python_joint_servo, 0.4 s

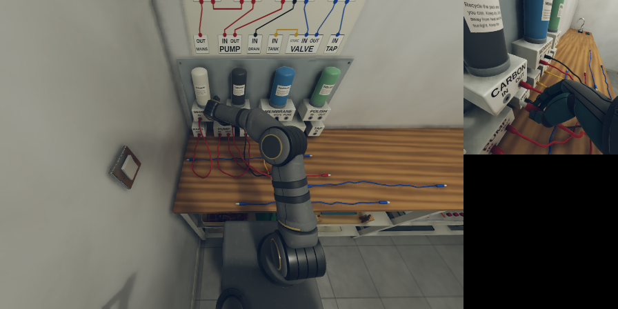R joints -5 44 35 73 113 -73 -23, 611 151 1019, 53 16 -83, 3 -99 -17, 9, tips 15 29 104, 19 49 105, 5 50 105. Torso joints 573. Base. Head 0 52. Camera 15 159 1538, 61 0 -79, 0 -100 0
arm.servo_j([-0.088, 0.772, 0.618, 1.278, 1.964, -1.283, -0.405])
arm.gripper.move(0.009)
arm.move_thumb(0.015, 0.029, 0.104)
arm.move_index(0.019, 0.049, 0.105)
arm.move_middle(0.005, 0.050, 0.105)
torso.move(0.573)
base.move(0.000, 0.000, 0.000)
head.move(-0.001, 0.909)

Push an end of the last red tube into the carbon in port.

arm.servo_j([-0.122, 0.897, 0.595, 1.107, 1.941, -1.289, -0.477])
arm.gripper.move(0.000)
arm.move_thumb(0.016, 0.042, 0.099)
arm.move_index(0.018, 0.043, 0.103)
arm.move_middle(0.005, 0.041, 0.101)
